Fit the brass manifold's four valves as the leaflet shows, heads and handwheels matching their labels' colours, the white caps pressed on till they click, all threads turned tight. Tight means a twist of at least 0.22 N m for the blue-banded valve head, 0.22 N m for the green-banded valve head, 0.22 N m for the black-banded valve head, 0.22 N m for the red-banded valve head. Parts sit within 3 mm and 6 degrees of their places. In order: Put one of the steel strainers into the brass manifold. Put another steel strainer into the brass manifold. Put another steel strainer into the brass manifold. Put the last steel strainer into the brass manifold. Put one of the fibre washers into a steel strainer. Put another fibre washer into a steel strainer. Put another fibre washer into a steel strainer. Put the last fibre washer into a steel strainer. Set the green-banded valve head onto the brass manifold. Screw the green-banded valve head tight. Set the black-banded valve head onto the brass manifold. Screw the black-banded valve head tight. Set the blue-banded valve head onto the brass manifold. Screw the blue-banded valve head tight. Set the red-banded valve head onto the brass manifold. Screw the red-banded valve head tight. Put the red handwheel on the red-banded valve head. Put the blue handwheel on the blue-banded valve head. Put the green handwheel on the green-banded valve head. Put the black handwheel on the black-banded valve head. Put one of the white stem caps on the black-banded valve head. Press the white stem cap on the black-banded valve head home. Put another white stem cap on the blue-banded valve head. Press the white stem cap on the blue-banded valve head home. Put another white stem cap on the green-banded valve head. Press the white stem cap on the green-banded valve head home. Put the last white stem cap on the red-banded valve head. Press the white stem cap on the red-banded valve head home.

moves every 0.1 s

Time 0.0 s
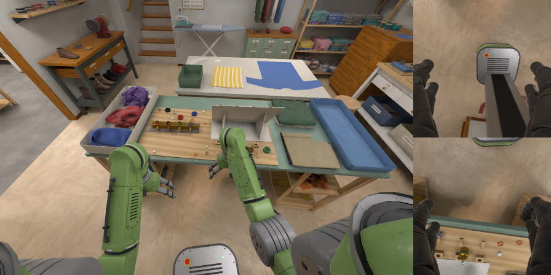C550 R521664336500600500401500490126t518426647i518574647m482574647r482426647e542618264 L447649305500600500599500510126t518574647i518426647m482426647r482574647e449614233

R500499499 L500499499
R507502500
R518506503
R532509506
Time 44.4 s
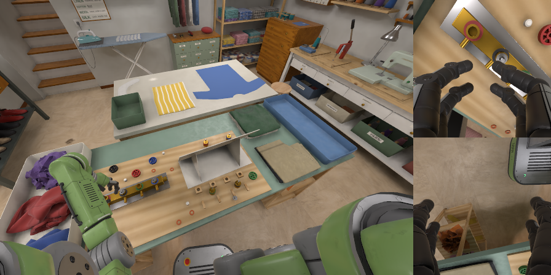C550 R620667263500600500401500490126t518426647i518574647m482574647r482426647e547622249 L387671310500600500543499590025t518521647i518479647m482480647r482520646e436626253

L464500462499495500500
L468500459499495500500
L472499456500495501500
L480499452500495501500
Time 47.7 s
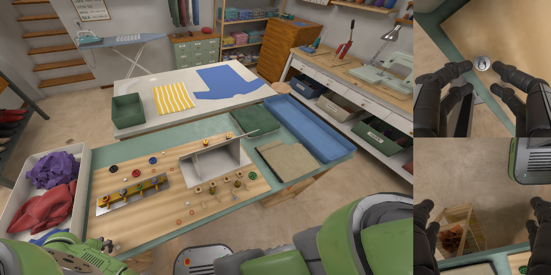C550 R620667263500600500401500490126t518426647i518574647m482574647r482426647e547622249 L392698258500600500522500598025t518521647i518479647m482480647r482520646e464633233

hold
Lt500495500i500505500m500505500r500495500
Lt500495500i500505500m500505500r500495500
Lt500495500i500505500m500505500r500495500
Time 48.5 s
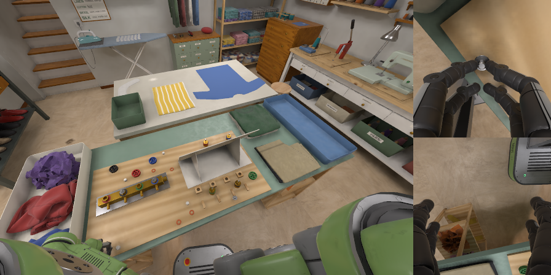C550 R620667263500600500401500490126t518426647i518574647m482574647r482426647e547622249 L391698258500600500522500598009t518511647i518486648m482491647r482509647e464633233

Lt500498499i500504498m500501499r500499499
Lt500493498i500509497m500505497r500495497
Lt500492498i500511496m500506496r500494496
hold
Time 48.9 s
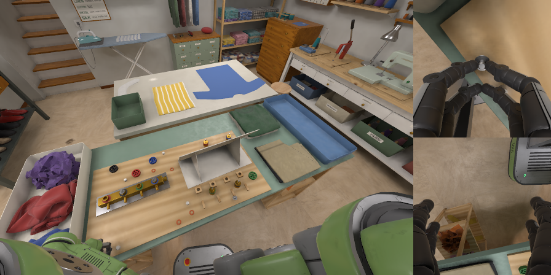C550 R620667263500600500401500490126t518426647i518574647m482574647r482426647e547622249 L392698258500600500522500598008t518510646i518486647m482494645r482506645e464633233

Lm500505498r500495498
hold
hold
L500492500
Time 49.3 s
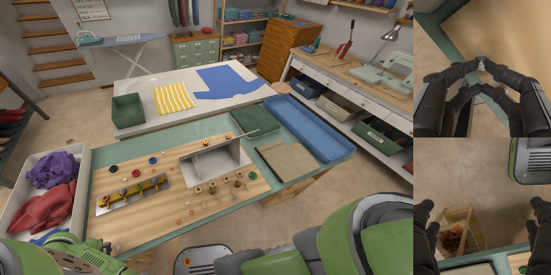C550 R620667263500600500401500490126t518426647i518574647m482574647r482426647e547622249 L392698258500600500522500598008t518510647i518486648m482494645r482506645e464633233

L499481501
L498467500
L497455500500500500500
L490453503
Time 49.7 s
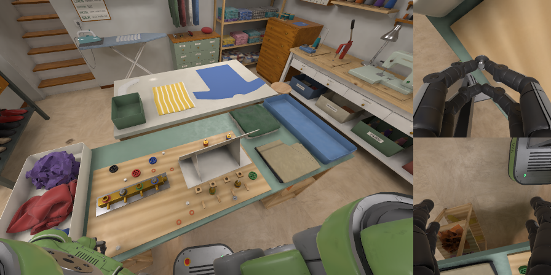C550 R620667263500600500401500490126t518426647i518574647m482574647r482426647e547622249 L391684258500600500522500598008t518510647i518486648m482494645r482506645e463629233

L480458507
L468472515
L459485525
L461494536
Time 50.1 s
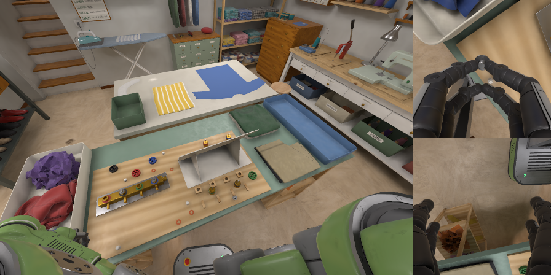C550 R620667263500600500401500490126t518426647i518574647m482574647r482426647e546622249 L378671265500600500522500598007t518510647i518487647m482494645r482506645e448626239

L469498544
L483499550
L497499553
L513499552
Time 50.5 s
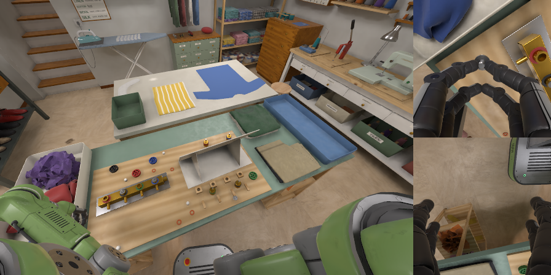C550 R621667263500600500401500490126t518426647i518574647m482574647r482426647e547622249 L371671286501600499522501598007t518510647i518487647m482494645r482506645e434625247

L525499550
L533500546
L538501541
L542501537
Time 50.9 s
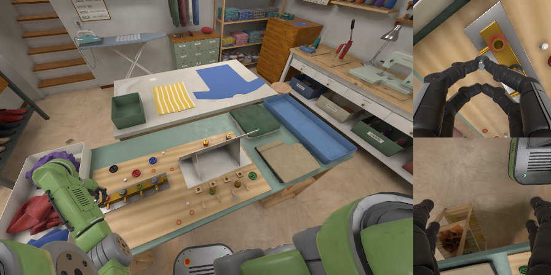C550 R620667263500600500401500490126t518426647i518574647m482574647r482426647e547622249 L383671306500600499522501598007t518510647i518487647m482494645r482506645e434626253

L544500535
L546500532
L548502529
L549506525
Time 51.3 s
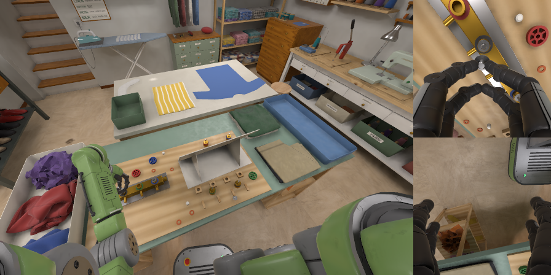C550 R620667263500600500401500490126t518426647i518574647m482574647r482426647e547622249 L402671321499600499522501598007t518510647i518487647m482494645r482506645e439628256

L547511520
L536516514
L523518507
L511512502
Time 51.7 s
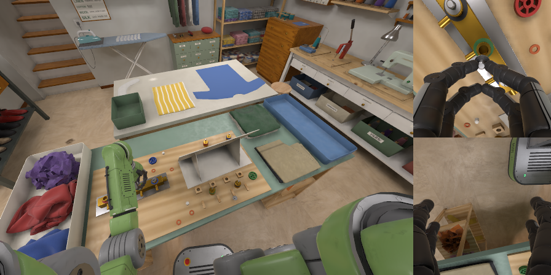C550 R620667263500600500401500490126t518426647i518574647m482574647r482426647e547622248 L418677328499600499522501598007t518510647i518487647m482494645r482506645e442631257

hold
hold
hold
Lt500493497i500509497
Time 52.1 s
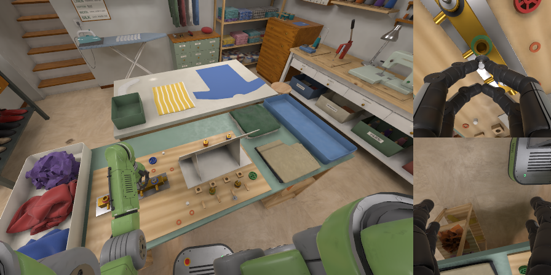C550 R620667263500600500401500490126t518426647i518574647m482574647r482426647e547622249 L419678328500600500522500598007t518510647i518487647m482494645r482506645e442632257

L500500499
L497501499
L490503500
L488505501
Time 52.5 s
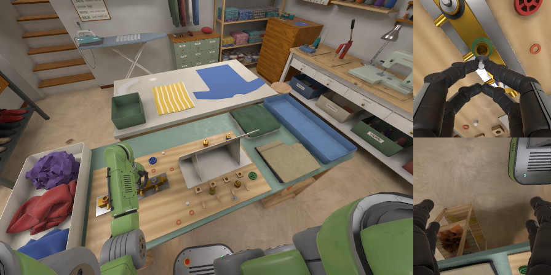C550 R620667263500600500401500490126t518426647i518574647m482574647r482426647e547622249 L417679328500600499521501598007t518510647i518487647m482494645r482506645e442632257

L493507501
L497509500
L499509498
L500508499
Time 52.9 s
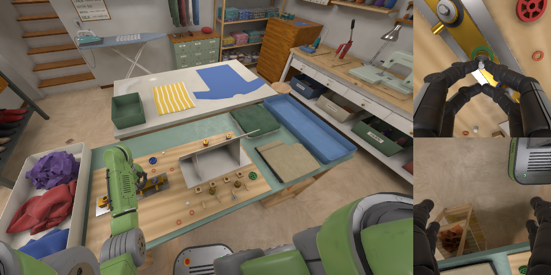C550 R620667263500600500401500490126t518426647i518574647m482574647r482426647e547622249 L415683328500600499522501598007t518510647i518487647m482494645r482506645e441633258

L500508499
L500506499501500500500
L500503499
hold
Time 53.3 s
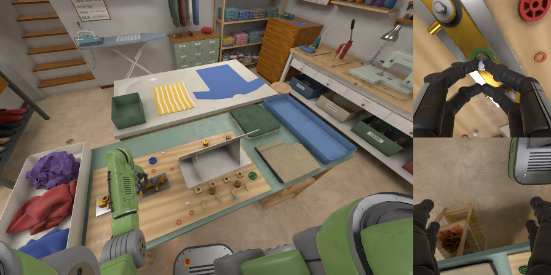C550 R620667263500600500401500490126t518426647i518574647m482574647r482426647e547622249 L415686329500600500521500598007t518510647i518487647m482494645r482506645e441634257

hold
hold
Lt500497499i500505499m500503499r500497499
Lt500501500i500501500m500501500r500499500
Li500499500m500499500r500501500
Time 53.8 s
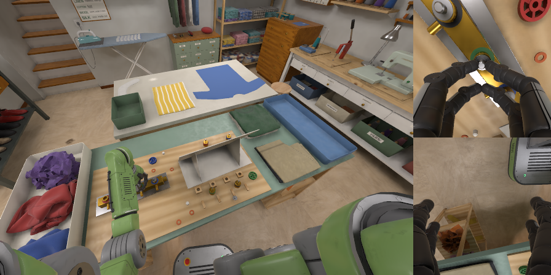C550 R620667263500600500401500490126t518426647i518574647m482574647r482426647e547622249 L415686329500600500521500598008t518512647i518487647m482493646r482507646e441634257

Lt500501500i500498500m500498500r500502500
Lt500502499i500497500m500497499r500503499
Lt500503500i500496501m500497500r500503500
Lt500508500i500490501m500490501r500510501
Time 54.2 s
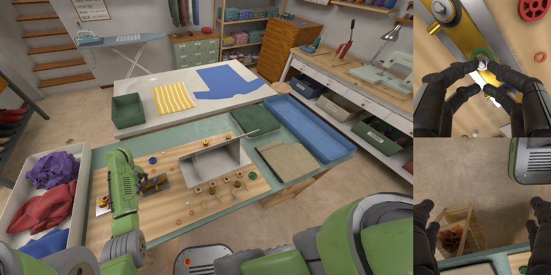C550 R620667263500600500401500490126t518426647i518574647m482574647r482426647e547622249 L415686329500600500522500598012t518514647i518486647m482490645r482510645e441634257

Lt500507500i500488500m500490501r500510501
Li500493500m500491501r500509501
Li500499499
Li500502500
hold
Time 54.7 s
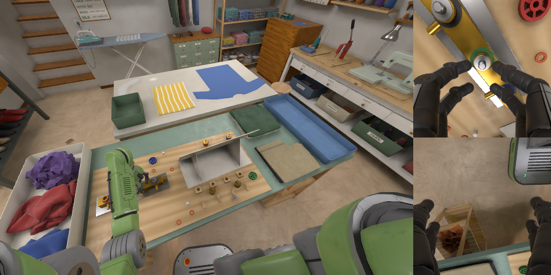C550 R620667263500600500401500490126t518426647i518574647m482574647r482426647e547622249 L415686328500600500522500598026t518521647i518479647m482480647r482520646e441635257

Li500502500
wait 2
L501491499
L505483498500501500500
L519483496500504500500
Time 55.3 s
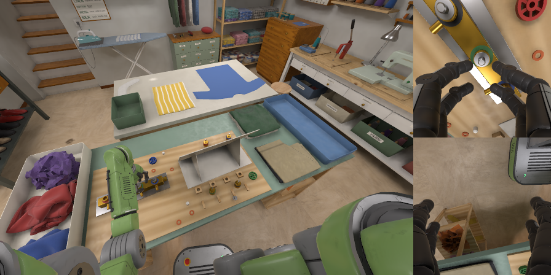C550 R620667263500600500401500490126t518426647i518574647m482574647r482426647e547622248 L416682328500600500522500598025t518521647i518479647m482480647r482520647e442633257

L535488492500508500500
L547492490500511500500
L552496488500513500500
L554499487499514500500
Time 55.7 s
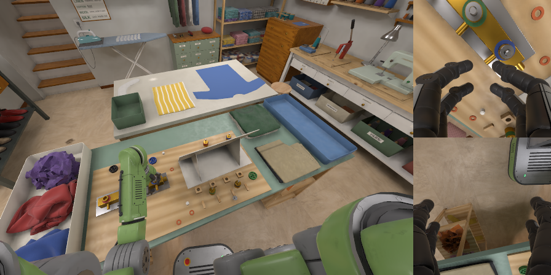C550 R620667263500600500401500490126t518426647i518574647m482574647r482426647e547622249 L435679325499600501537500593025t518521647i518479647m482480647r482520647e446633250

L554500488499514499500
L555501488500514499500
L554501488500514499500
L554501488499514499500
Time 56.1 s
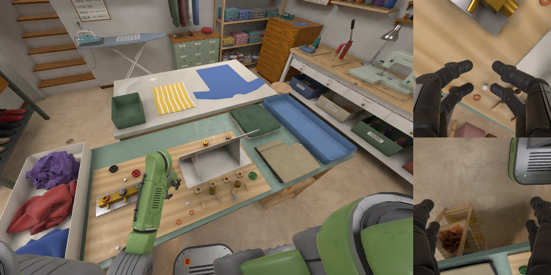C550 R620667263500600500401500490126t518426647i518574647m482574647r482426647e547622249 L458679320499600500556500583025t518521647i518479647m482480647r482520647e449634245

L555501489500514499500
L555502490500514498500
L555503490499514498500
L555503491500514499500
